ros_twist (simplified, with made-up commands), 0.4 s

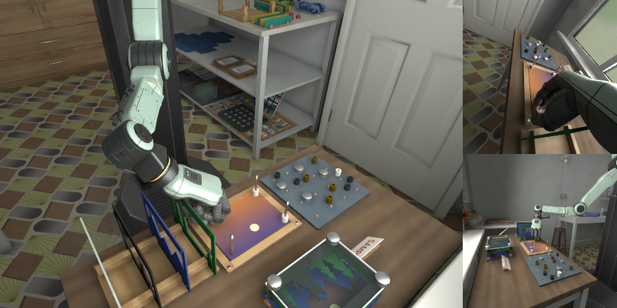R 630 -170 750, 0 0 -100, 47 88 0, 21, tips 19 36 149, 31 76 150, 8 77 150, -13 49 78. Base. Camera 1060 -389 1304, -65 45 -61, 57 82 1

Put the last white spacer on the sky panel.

twist: {linear: {x: 0.001, y: 0.002, z: 0.080}, angular: {x: 0.00, y: 0.00, z: 0.00}}
gripper: {position: 0.020}
thumb: {thumb_x: 0.000, thumb_y: 0.000, thumb_z: 0.000}
index: {index_x: 0.000, index_y: -0.002, index_z: 0.000}
middle: {middle_x: 0.000, middle_y: 0.000, middle_z: 0.000}
ring: {ring_x: 0.000, ring_y: 0.000, ring_z: 0.000}
cmd_vel: {linear: {x: 0.000, y: 0.000}, angular: {z: 0.000}}
